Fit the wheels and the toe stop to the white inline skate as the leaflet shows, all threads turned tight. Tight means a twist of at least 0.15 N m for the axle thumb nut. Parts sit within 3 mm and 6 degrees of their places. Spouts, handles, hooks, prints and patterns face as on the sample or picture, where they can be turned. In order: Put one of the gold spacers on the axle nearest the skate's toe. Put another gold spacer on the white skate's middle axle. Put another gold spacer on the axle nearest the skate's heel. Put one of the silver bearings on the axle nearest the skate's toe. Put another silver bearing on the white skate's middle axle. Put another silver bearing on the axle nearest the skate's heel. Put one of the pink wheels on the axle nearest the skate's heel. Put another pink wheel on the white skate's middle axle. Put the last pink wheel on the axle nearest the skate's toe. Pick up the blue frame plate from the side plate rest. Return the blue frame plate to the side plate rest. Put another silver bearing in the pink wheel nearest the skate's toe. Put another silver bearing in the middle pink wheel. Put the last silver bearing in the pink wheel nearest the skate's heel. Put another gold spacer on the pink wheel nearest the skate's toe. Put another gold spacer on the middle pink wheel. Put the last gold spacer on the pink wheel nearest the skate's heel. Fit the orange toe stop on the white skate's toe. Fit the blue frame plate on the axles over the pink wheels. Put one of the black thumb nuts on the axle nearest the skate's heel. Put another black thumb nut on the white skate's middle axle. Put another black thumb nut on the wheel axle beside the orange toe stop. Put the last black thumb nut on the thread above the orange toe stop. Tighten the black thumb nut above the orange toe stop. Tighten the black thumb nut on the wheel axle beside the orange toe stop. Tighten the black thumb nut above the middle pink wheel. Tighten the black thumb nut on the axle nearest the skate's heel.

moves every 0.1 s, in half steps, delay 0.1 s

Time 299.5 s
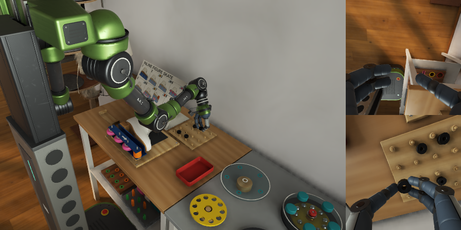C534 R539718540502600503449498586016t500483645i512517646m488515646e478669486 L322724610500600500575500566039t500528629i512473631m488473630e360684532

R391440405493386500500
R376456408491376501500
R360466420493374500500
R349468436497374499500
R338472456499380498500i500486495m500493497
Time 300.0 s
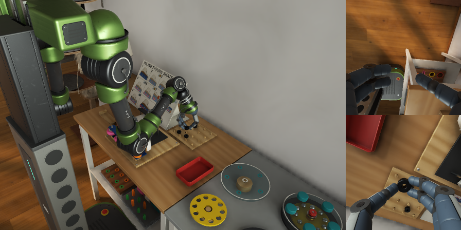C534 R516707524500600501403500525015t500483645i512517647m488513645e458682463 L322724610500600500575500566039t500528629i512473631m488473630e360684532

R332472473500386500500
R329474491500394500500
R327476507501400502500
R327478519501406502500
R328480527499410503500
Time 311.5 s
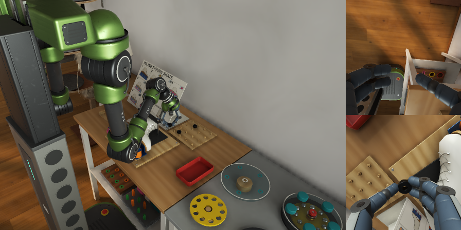C534 R494707529500600500402500479016t500484644i512517646m488517646e448685450 L322724610500600500575500566039t500528629i512473631m488473630e360684532

R335478455498396501500
R331478471499396503500
R328480485499398503500
R327480500499400503500
R328486509499404503500
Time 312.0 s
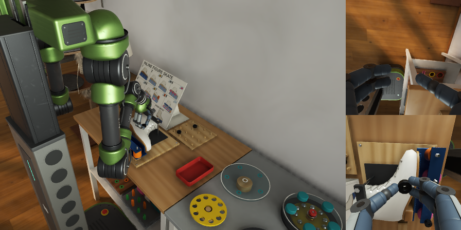C534 R461702521501600500439500421016t500484644i512517646m488517646e445684429 L322724610500600500575500566039t500528629i512473631m488473630e360684532

R341512514499412503500
R361544516500424504500
R401566512500448504500
R442568506502470503500t500512496m500487495
R475550502
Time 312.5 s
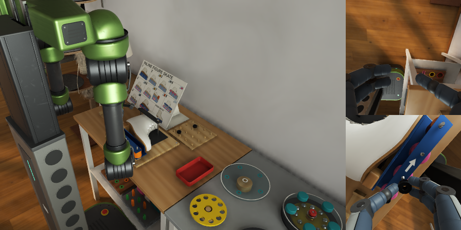C534 R431706523501600499491499400016t500484644i512517646m488517646e450684429 L322724610500600500575500566039t500528629i512473631m488473630e360684532

R490528499501494502500
hold
hold
hold
hold
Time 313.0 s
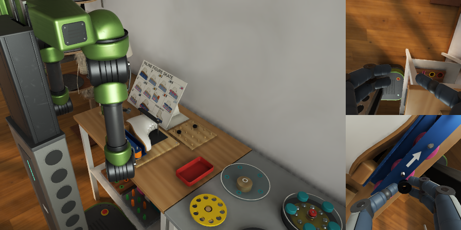C534 R428712524500600500497500400016t500483645i512517646m488516646e451683427 L322724610500600500575500566039t500528629i512473631m488473630e360684532

R511504498
R521510499
R523516500
R519518500
R511518498
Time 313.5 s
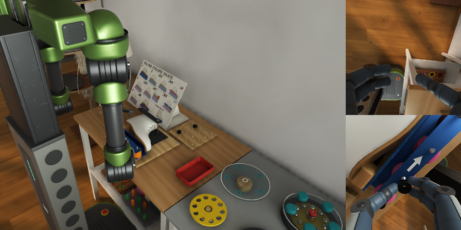C534 R431714524500600500497500400016t500483645i512517646m488516646e451683426 L322724610500600500575500566039t500528629i512473631m488473630e360684532

R506516499
R502516499
R502514499
R501510497
hold
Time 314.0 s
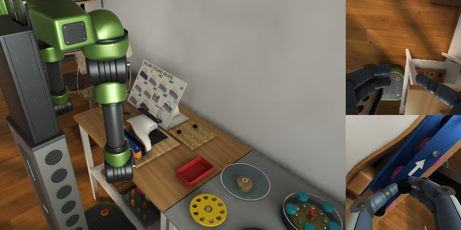C534 R432717524500600500497500400016t500483645i512517646m488516646e451683425 L322724610500600500575500566039t500528629i512473631m488473630e360684532

hold
R501502497500536500500
R501502497500574500500
R501502497500602500500
R501502497502614499500
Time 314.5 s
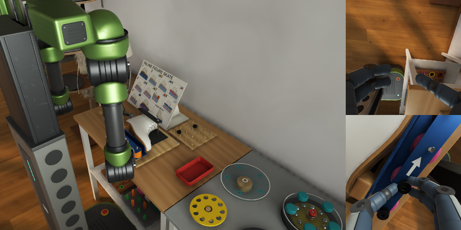C534 R432717524500600499476499403016t500483645i512516645m488516646e451683426 L322724610500600500575500566039t500528629i512473631m488473630e360684532

R501502497502618499500
R501500497502620499500
R501502497502622499500
R501500497500616500500
R501500497499586498500
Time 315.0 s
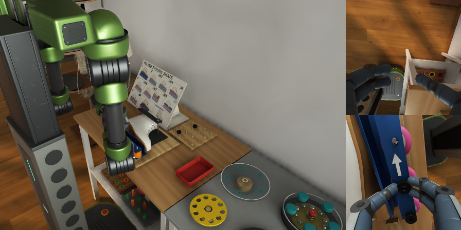C534 R432717524499600500410500457016t500483645i512516645m488516646e448685439 L322724610500600500575500566039t500528629i512473631m488473630e360684532

hold
hold
hold
hold
hold
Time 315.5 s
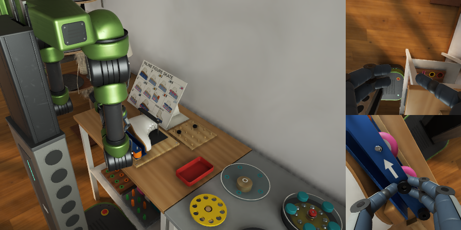C534 R432717523500600500403500477016t500483645i512516645m488516646e447685443 L322724610500600500575500566039t500528629i512473631m488473630e360684532

R501500497507500503500t500507498i500495499m500494499
R501496497512500504500t500499500i500499500m500499500
R502482496516500507500t500499500i500501500m500501500
R502460496520500506500t500498500i500503500m500502500
R506424499524502504500t500498500m500503500
R516394499529502501500t500497500i500502500m500503500
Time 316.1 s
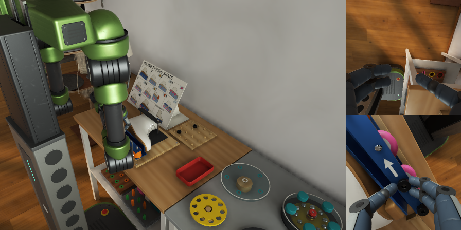C534 R432715523497600507403499477020t500481645i512518646m488517646e448685439 L322724610500600500575500566039t500528629i512473631m488473630e360684532

R543378508524504497500i500502500m500503500
R574380517516508495500t500498500
R613410530502512496500i500502500m500502500
R640446539493514500500
R658476545487518501500i500501501
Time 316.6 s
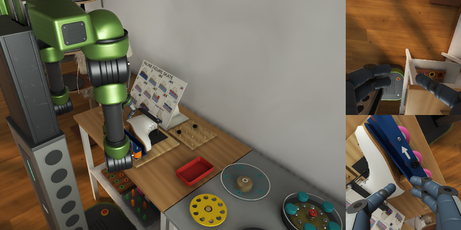C534 R445693527499598520402503481027t500477645i512521646m488521647e446685444 L322724610500600500575500566039t500528629i512473631m488473630e360684532

R667496548484522501500
R669508547485528498500
R670518545486536497500
R667530544491546496500
R666542542497554499500
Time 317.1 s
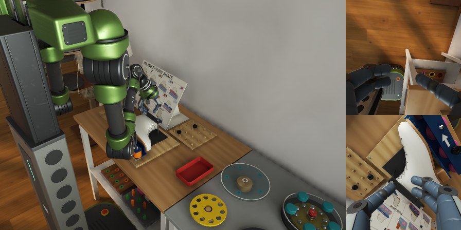C534 R474692536500599511400501496028t500477645i512522647m488522647e448684458 L322724610500600500575500566039t500528629i512473631m488473630e360684532

R659558539507566500500
R652572535515580502500
R640586531523596502500
R624592528531610504500
R603586525536618505500
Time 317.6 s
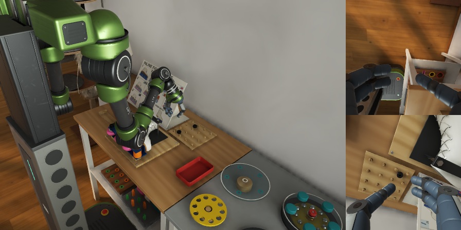C534 R505703545504599514409498541028t500477645i512522647m488522647e457681470 L322724610500600500575500566039t500528629i512473631m488473630e360684532

R583574523542622507500
R566556522546622509500
R552544522549620514500
R543534523549618521500
R537526522548616531500
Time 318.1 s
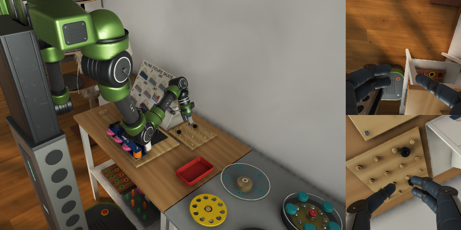C534 R523718551519592535476470592028t500477645i512522647m488522647e465678475 L322724610500600500575500566039t500528629i512473631m488473630e360684532

R531518523543614539500
R527514523538612545500
R521508527530612547500
R519504526521614548500
R515502528509616551500
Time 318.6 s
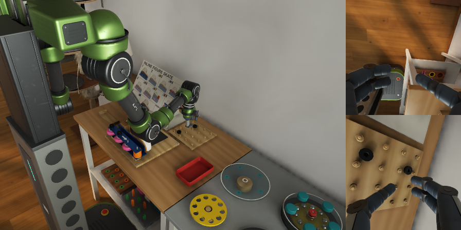C534 R529722557526587542548451573028t500477645i512522647m488522647e471675477 L322724610500600500575500566039t500528629i512473631m488473630e360684532

R514500529498616553500
R512496530492618555500
R511496529490620556500
R511496529490622551500
R513500528488622545500
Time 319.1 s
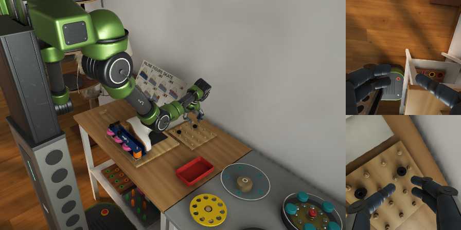C534 R532722563520595523597477510028t500477645i512522647m488522647e481667486 L322724610500600500575500566039t500528629i512473631m488473630e360684532

R510510527487622539500
R509522525486616530500
R506536520487592525500
R504546514490564518500
R503536505493536511500
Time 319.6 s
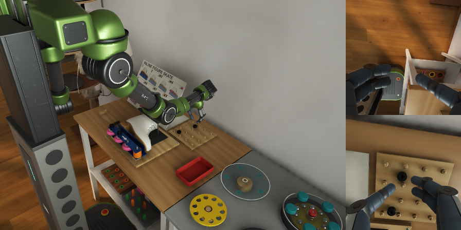C534 R533725568505600503577498436028t500477645i512522647m488522647e487661491 L322724610500600500575500566039t500528629i512473631m488473630e360684532

R503522501
R502506499
hold
hold
hold
R498516497502498499500
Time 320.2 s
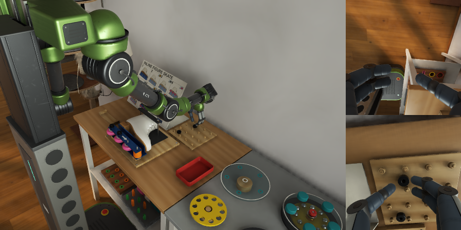C534 R534730569500600499566500425028t500477645i512522647m488522647e489659492 L322724610500600500575500566039t500528629i512473631m488473630e360684532

R495532496
R495540496
R498536497
hold
R501510497
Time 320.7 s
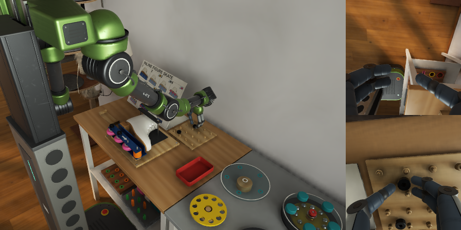C534 R533736569500600500566500425028t500477645i512522647m488522647e490658493 L322724610500600500575500566039t500528629i512473631m488473630e360684532

hold
hold
hold
Rt500505500i500494500m500495500
hold
Rt500505500m500495500
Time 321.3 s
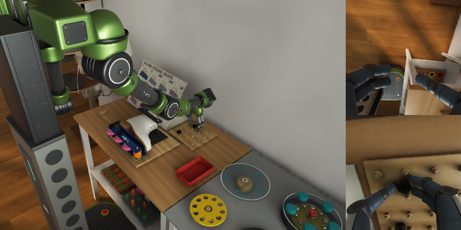C534 R533737569500600500566500425026t500478645i512521647m488521647e490658493 L322724610500600500575500566039t500528629i512473631m488473630e360684532

Rt500505500i500494500m500495500
Rt500500499i500499500m500495500
Rt500503499i500497499m500498499
Rt500509496i500493497m500494497
Rt500516494i500489496m500491496
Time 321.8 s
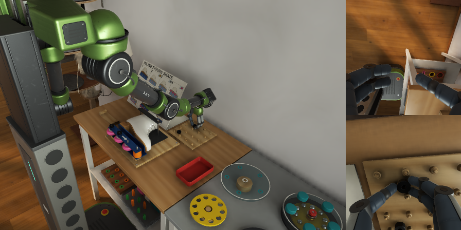C534 R533737569500600500566500425019t500481646i512517647m488516647e490658493 L322724610500600500575500566039t500528629i512473631m488473630e360684532

Rt500516494i500488496m500490496
hold
Ri500488496
Rt500514495
Rm500489496
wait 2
R499488498
R499472498
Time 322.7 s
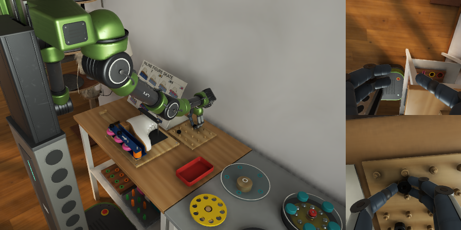C534 R533737569500600500566500425016t500483645i512516647m488516646e490658493 L322724610500600500575500566039t500528629i512473631m488473630e360684532

R498444497
R495416492502498499500
R484386475503496501500
R469370454501492502500
R446384421500488500500
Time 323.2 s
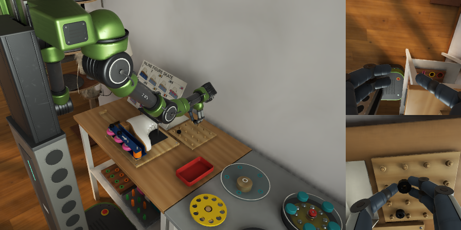C534 R533726568500600501567500426016t500483645i512517647m488516646e487662490 L322724610500600500575500566039t500528629i512473631m488473630e360684532

R423412392499484498500
R406442373501480494500
R393460364505478492500
R384472365509474487500
R378478369512472485500
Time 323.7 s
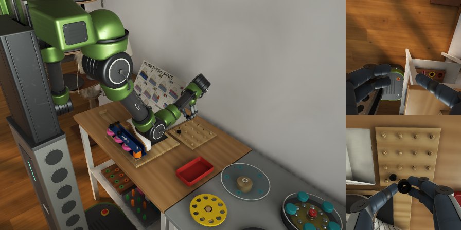C534 R516708547504600503576499435016t500483645i512517647m488516646e469678470 L322724610500600500575500566039t500528629i512473631m488473630e360684532

R370480376514472482500
R363482383513470480500
R357482392511470484500
R351482402509468487500
R346482412506468494500
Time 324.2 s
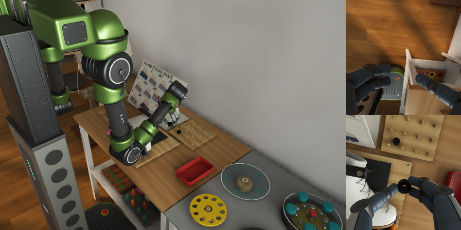C534 R493704526514598513586494449016t500483645i512517647m488516646e450685449 L322724610500600500575500566039t500528629i512473631m488473630e360684532

R342482425502468499500
R338482434496468505500
R340488440489468509500
R349514448482470513500
R369546457478474518500
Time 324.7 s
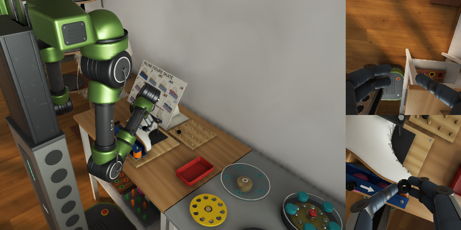C534 R462700511513598517595493468016t500483645i512517647m488516646e437683426 L322724610500600500575500566039t500528629i512473631m488473630e360684532

R409566472474482519500
R447568484476490518500
R477550493481496512500
R492528498
hold
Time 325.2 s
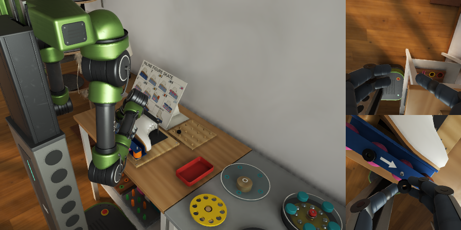C534 R444711505501600501598499480016t500483645i512517647m488516646e440682421 L322724610500600500575500566039t500528629i512473631m488473630e360684532

hold
hold
hold
R501504509
R503510517
R504516521
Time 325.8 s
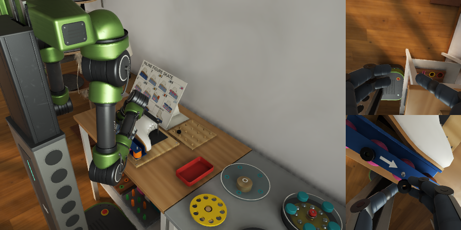C534 R443712505500600500598500480016t500483645i512517647m488516646e440682422 L322724610500600500575500566039t500528629i512473631m488473630e360684532

R503518517
R501518509
R501516502
R502516499
R501514497
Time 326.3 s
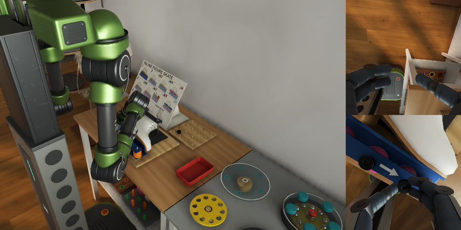C534 R444716509500600500598500481016t500483645i512517647m488516646e441683424 L322724610500600500575500566039t500528629i512473631m488473630e360684532

R501510497
hold
hold
R500502500500534500500
R500502500500568500500
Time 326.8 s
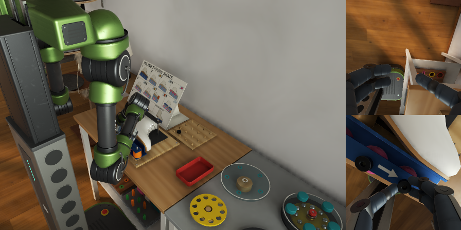C534 R444717509500600500598500480016t500483645i512516647m488516646e441683423 L322724610500600500575500566039t500528629i512473631m488473630e360684532

R500502500501596502500
R502502499501606502500
R502502499501610502500
R502502499503612501500
R502502499502612499500
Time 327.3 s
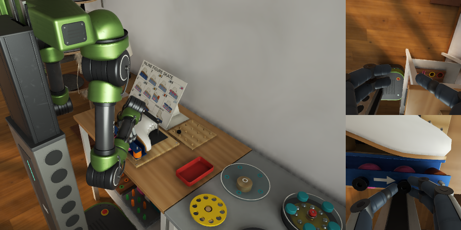C534 R444717509500600499566499425016t500483645i512516647m488516646e441679412 L322724610500600500575500566039t500528629i512473631m488473630e360684532

R502500499503606501500
R502500499503578501500
hold
hold
R499502498502506499500
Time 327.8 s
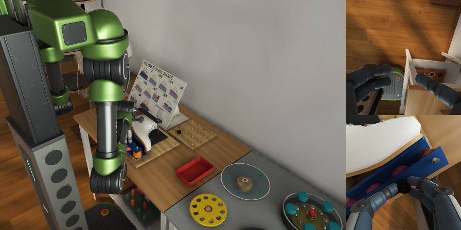C534 R444717509500600500518500402016t500483645i512516647m488516646e445678407 L322724610500600500575500566039t500528629i512473631m488473630e360684532

hold
hold
hold
R501500497501500502500t500507498i500494498m500495498
R501496497502500503500t500501500i500499500m500499500
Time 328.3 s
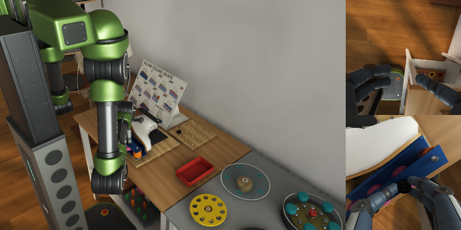C534 R444717509500600500515500401016t500483645i512516647m488515646e446677406 L322723610500600500575500566039t500528629i512473631m488473630e360684532

R501484497504500510500t500499500i500501500m500501500
R502464499507500515500t500498500i500503500m500503500
R503430505508500521500t500497500i500504500m500504500
R502402515509500522500
R500384542512500523500t500498500i500503500m500503500
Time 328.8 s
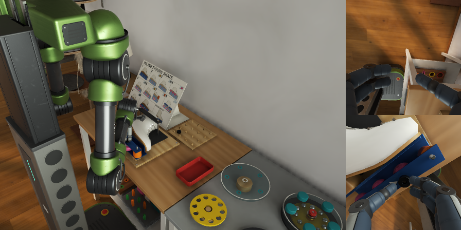C534 R444711509492600504515505401023t500479646i512520647m488519646e442677406 L322723610500600500575500566039t500528629i512473631m488473630e360684532

R498380572513500520500t500499500m500502500
R500392606518498514500t500499500
R505410629518496505500
R521434643513488494500m500501500
R542456646505478482500
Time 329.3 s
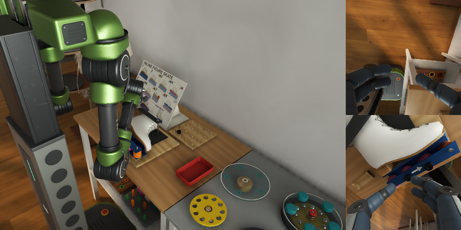C534 R445689530482597514516517403027t500477646i512522647m488521646e444685434 L322724610500600500575500566039t500528629i512473631m488473630e360684532

R572480634498466475500
R600502619494454471500
R623524595493446474500
R637542575493440478500
R643554554497438481500
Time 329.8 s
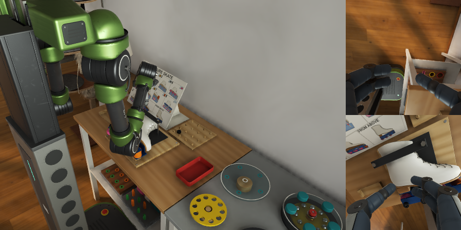C534 R461689552495600508543510410028t500477646i512522647m488522646e451683461 L322724611500600500575500566039t500528629i512473631m488473630e360684532

R646562541500436481500
R647568528505432478500
R648572521508428476500
R646576515511418469500
R642576512514408465500
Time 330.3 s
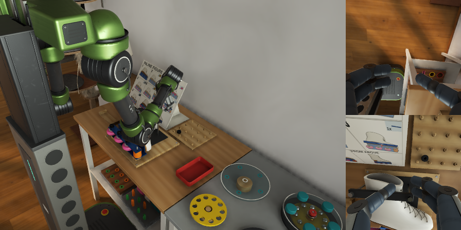C534 R491702560505599509580501439028t500477646i512522647m488522646e462679474 L322724610500600500575500566039t500528629i512473631m488473630e360684532

R629572506514398458500
R614566504512390452500
R590556500509386447500
R571548496505386445500
R550536492501386450500
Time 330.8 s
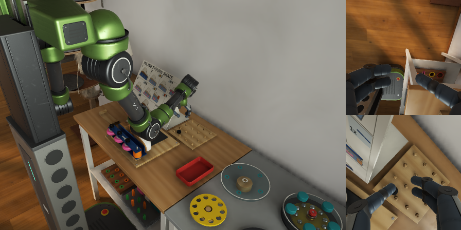C534 R515716562523594527597475505028t500477646i512522647m488522646e470675478 L322724610500600500575500566039t500528629i512473631m488473630e360684532

R536530489496386453500
R520522487488388455500
R509518487483390454500
R498512485475392452500
R489508486469392454500
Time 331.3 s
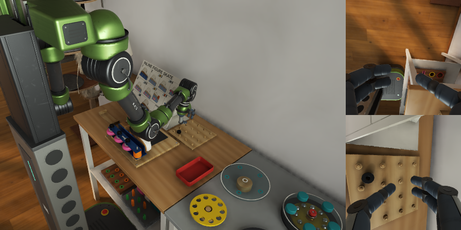C534 R521721561525587543547450573028t500477646i512522647m488522646e469676478 L322724610500600500575500566039t500528629i512473631m488473630e360684532

R480504484460390459500
R476500484454390468500
R473498484446388475500
R473498484442386482500
R473498484445384487500
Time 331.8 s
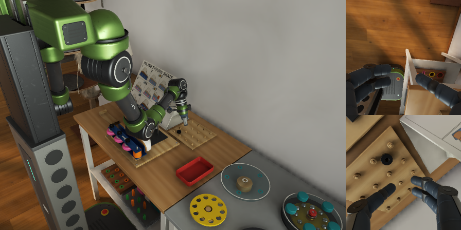C534 R517722558517593533477471593028t500477646i512522647m488522646e465676479 L322724610500600500575500566039t500528629i512473631m488473630e360684532

R473502484448384492500
R472512482456384497500
R474524481461390498500
R480538484469412503500
R486544490474440504500
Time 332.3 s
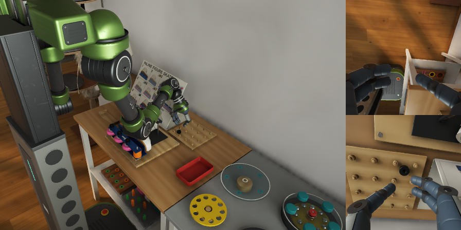C534 R512725555504599509415498553028t500477646i512522647m488522646e461676480 L322724610500600500575500566039t500528629i512473631m488473630e360684532

R494536494483468506500
R498522497490486504500
hold
hold
hold
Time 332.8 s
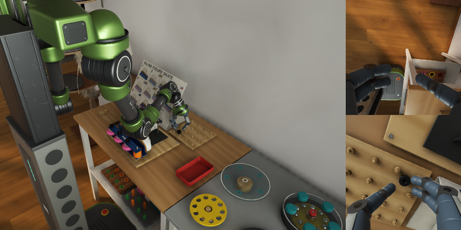C534 R511730554501600500406501535028t500477646i512522647m488522646e461676480 L322724610500600500575500566039t500528629i512473631m488473630e360684532

R499514498500496500500
R497530499501494502500
R497540499501494502500
R499536498
hold
R501510497
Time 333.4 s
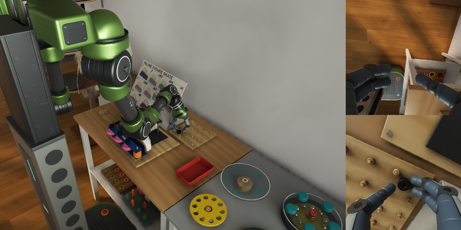C534 R510735554500600500405500532028t500477646i512522647m488522646e461677480 L322724610500600500575500566039t500528629i512473631m488473630e360684532

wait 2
R499500498
hold
Rt500506500i500494500m500496500
hold
Rt500506500i500494500m500496500
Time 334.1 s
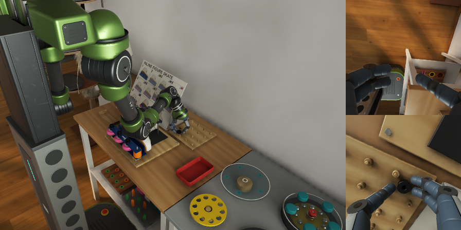C534 R510737554500600500405500532026t500478646i512521647m488521646e461677480 L322724610500600500575500566039t500528629i512473631m488473630e360684532

Rt500501499m500495500
Rt500502499i500498499m500499500
Rt500507498i500494498m500497499
Rt500513495i500491496m500493497
Rt500517493i500488495m500489496
